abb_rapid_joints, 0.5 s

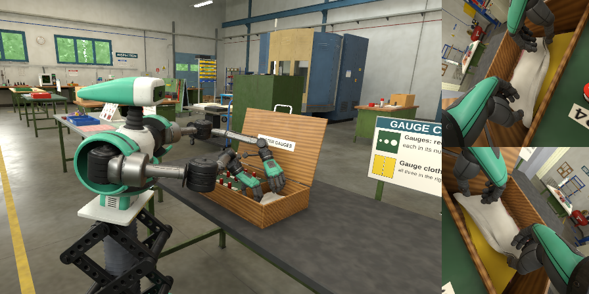R joints 92 -6 -94 79 -135 94 -80, 505 144 52, 4 -4 -100, 97 -26 5, 25, tips 15 27 124, 21 67 125, 4 67 125, -13 66 122, -28 69 109. L joints 98 57 -97 78 116 -53 -65, 609 276 58, 20 10 -97, -32 95 3, 25, tips 15 -27 124, 21 -67 125, 4 -67 125, -13 -66 122, -28 -67 109. Torso joints 228. Base. Camera 471 -978 573, -9 96 -25, 99 10 3
T_ROB_R: MoveAbsJ [91.6,-6.3,-93.9,78.6,-135.0,94.4,-80.3], vmax, fine, tool0;
T_ROB_R: g_MoveTo 24.8;
T_ROB_R: Set_thumb [15.0,27.0,124.3];
T_ROB_R: Set_index [21.2,67.1,125.4];
T_ROB_R: Set_middle [4.0,66.5,125.0];
T_ROB_R: Set_ring [-12.9,66.4,121.7];
T_ROB_R: Set_little [-27.8,68.9,109.0];
T_ROB_L: MoveAbsJ [97.5,56.7,-97.3,77.8,116.1,-52.6,-65.0], vmax, fine, tool0;
T_ROB_L: g_MoveTo 25.0;
T_ROB_L: Set_thumb [15.0,-26.9,124.3];
T_ROB_L: Set_index [20.9,-66.8,125.3];
T_ROB_L: Set_middle [3.9,-67.0,125.4];
T_ROB_L: Set_ring [-12.7,-66.3,121.8];
T_ROB_L: Set_little [-27.8,-67.4,109.1];
Set_torso [227.8];
Set_base [0.0,0.0,0.0];

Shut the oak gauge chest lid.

T_ROB_R: MoveAbsJ [92.8,-5.9,-92.9,79.3,-134.1,95.3,-80.9], vmax, fine, tool0;
T_ROB_R: g_MoveTo 24.0;
T_ROB_R: Set_thumb [15.0,27.7,124.2];
T_ROB_R: Set_index [21.2,66.1,125.4];
T_ROB_R: Set_middle [4.1,66.6,124.9];
T_ROB_R: Set_ring [-12.8,65.8,121.7];
T_ROB_R: Set_little [-27.7,69.2,108.9];
T_ROB_L: MoveAbsJ [100.6,56.7,-99.5,78.2,117.3,-53.1,-64.4], vmax, fine, tool0;
T_ROB_L: g_MoveTo 24.7;
T_ROB_L: Set_thumb [14.6,-26.5,124.3];
T_ROB_L: Set_index [20.9,-66.8,125.4];
T_ROB_L: Set_middle [3.8,-66.9,125.5];
T_ROB_L: Set_ring [-12.6,-66.4,121.7];
T_ROB_L: Set_little [-28.0,-68.6,108.8];
Set_base [-0.1,0.0,0.0];
